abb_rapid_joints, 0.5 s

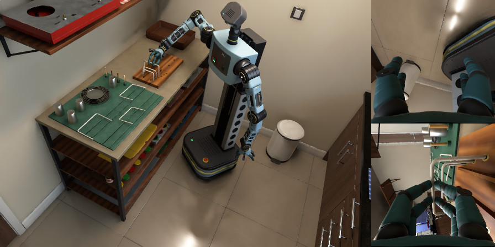R joints 88 110 -124 112 16 35 -129, 425 -376 971, 79 58 -20, -19 -8 -98, 1, tips 19 -8 131, 19 9 130, -19 9 130, -19 -7 131. L joints -13 33 -75 43 -122 17 -22, -63 328 447, -31 -5 -95, 70 -68 -19, 112, tips 19 66 131, 19 -66 131, -19 -66 131, -19 66 131. Torso joints 712. Base. Camera 1107 1199 2128, -39 -58 -72, -88 47 10
T_ROB_R: MoveAbsJ [88.2,110.0,-123.9,111.8,16.2,35.1,-129.5], vmax, fine, tool0;
T_ROB_R: g_MoveTo 0.5;
T_ROB_R: Set_thumb [18.6,-7.8,130.8];
T_ROB_R: Set_index [18.6,8.9,130.2];
T_ROB_R: Set_middle [-18.6,9.4,130.4];
T_ROB_R: Set_ring [-18.6,-6.9,130.8];
T_ROB_L: MoveAbsJ [-12.5,32.6,-75.1,42.7,-122.2,16.8,-22.0], vmax, fine, tool0;
T_ROB_L: g_MoveTo 111.7;
T_ROB_L: Set_thumb [18.6,66.1,131.0];
T_ROB_L: Set_index [18.6,-66.1,131.0];
T_ROB_L: Set_middle [-18.6,-66.1,131.0];
T_ROB_L: Set_ring [-18.6,66.1,131.0];
Set_torso [712.3];
Set_base [0.0,0.0,0.0];

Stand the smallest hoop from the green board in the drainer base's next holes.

T_ROB_R: MoveAbsJ [87.6,109.3,-123.5,111.7,15.8,34.2,-128.7], vmax, fine, tool0;
T_ROB_R: g_MoveTo 0.0;
T_ROB_R: Set_thumb [18.6,0.8,127.3];
T_ROB_R: Set_index [18.6,-7.7,121.4];
T_ROB_R: Set_middle [-18.6,-8.5,121.4];
T_ROB_R: Set_ring [-18.6,8.1,123.9];
Set_base [0.1,0.1,0.0];
